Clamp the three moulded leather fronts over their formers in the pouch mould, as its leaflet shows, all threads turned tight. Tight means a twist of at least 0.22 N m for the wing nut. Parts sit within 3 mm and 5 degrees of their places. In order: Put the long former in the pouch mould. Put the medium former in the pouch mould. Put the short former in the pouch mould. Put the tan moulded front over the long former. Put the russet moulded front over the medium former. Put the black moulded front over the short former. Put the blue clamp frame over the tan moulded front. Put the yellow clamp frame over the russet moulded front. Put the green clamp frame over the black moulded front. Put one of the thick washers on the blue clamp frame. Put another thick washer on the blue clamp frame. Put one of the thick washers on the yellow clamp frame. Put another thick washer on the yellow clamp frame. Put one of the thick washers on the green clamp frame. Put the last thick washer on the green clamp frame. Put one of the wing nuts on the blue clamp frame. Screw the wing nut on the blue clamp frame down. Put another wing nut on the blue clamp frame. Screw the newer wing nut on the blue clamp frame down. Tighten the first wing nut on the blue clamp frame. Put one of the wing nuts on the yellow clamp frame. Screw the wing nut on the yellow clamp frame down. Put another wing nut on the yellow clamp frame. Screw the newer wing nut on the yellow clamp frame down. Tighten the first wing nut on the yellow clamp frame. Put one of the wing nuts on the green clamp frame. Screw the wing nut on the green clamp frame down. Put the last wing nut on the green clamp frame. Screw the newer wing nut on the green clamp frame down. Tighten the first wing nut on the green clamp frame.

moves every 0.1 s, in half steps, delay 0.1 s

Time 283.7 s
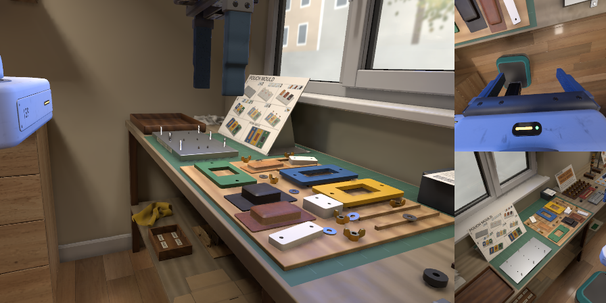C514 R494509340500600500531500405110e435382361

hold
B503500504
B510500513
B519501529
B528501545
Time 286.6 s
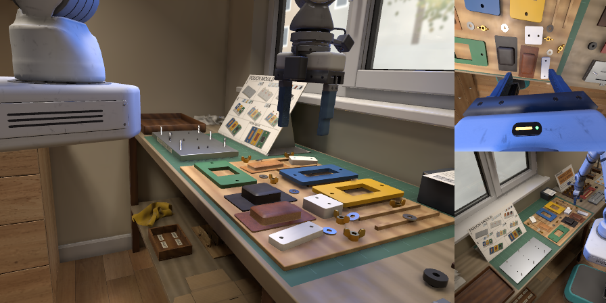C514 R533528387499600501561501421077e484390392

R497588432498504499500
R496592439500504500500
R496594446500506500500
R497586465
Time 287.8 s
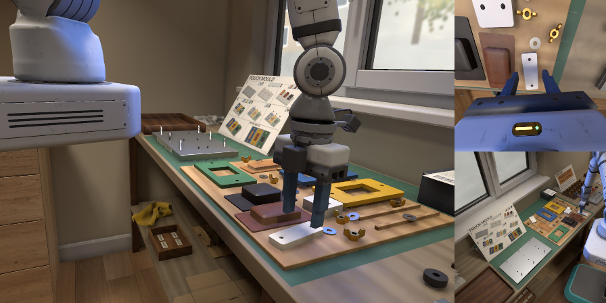C514 R531561368500600500557500418050e504413376

R491534493
R498532496
R500520500
hold
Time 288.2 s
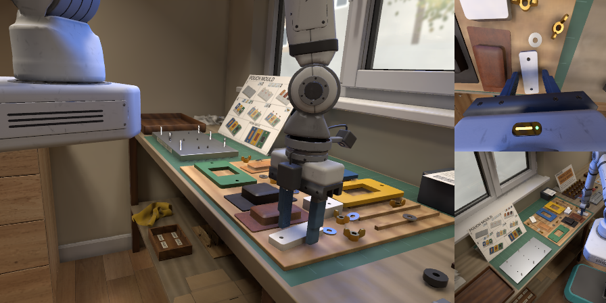C514 R530568366500600500557501418050e507418374

hold
R498500499500500500460
R500500500500500500460
R500500500500500500460
R500498500500500500460
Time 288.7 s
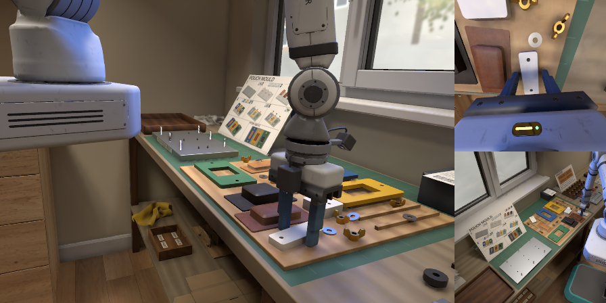C514 R530568366500600500557500418048e508419373

R500500500500500500461
R500500500
hold
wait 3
R499466502
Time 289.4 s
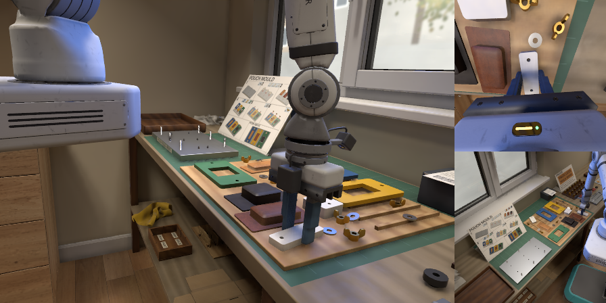C514 R530568367500600500557500418033e508419374

R495432509500502500500
R485422539
R471438571500502500500
R465462594
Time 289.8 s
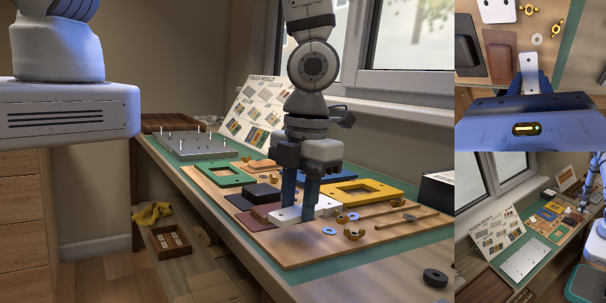C514 R528557370500600500556500417033e502410377

R461482603502502501500
R458494607502502501500
R460498608500504500500
R458500609
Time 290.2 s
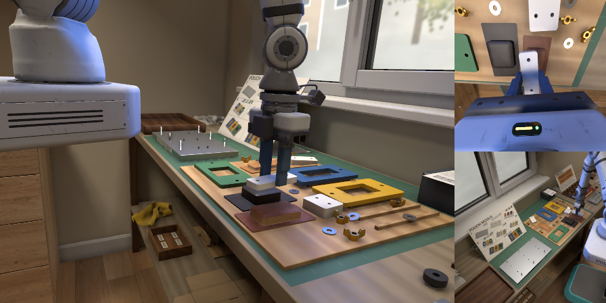C514 R521552390500600500555500416033e498403393

R458500609502502501500
R457500608503502500500
R457500608502504501500
R458500609
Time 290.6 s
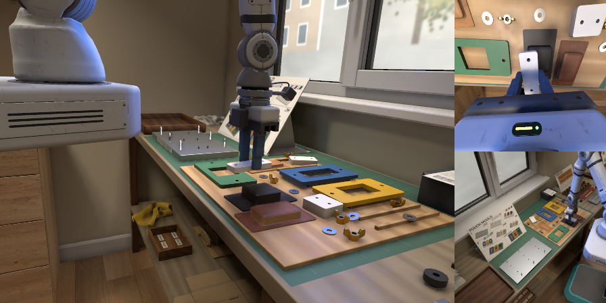C514 R513552410500600500553500415033e496402411

R458500609500502500500
R458500609501502498500
R458500609
R458500609502504501500
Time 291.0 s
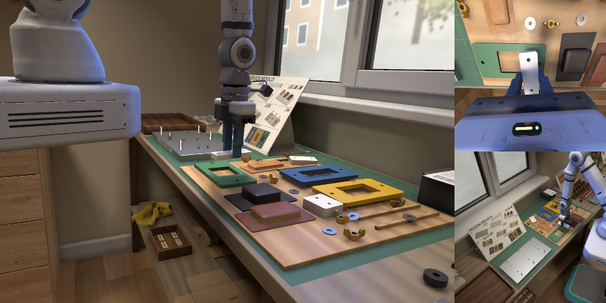C514 R503552436500600500551500414033e489401430

R458500609
R460498611
R460498611500502500500
R460500611500504500500
